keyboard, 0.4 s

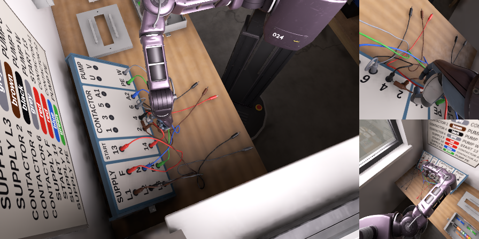R -59 832 286, -60 78 -17, 77 62 13, 10, tips 14 23 90, 14 56 92, 5 36 62, -8 34 55, -18 33 50. Base. Camera 958, 4 94 34, 100 -4 0

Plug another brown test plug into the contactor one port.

> a11 f14 s14 k12 e8 j1
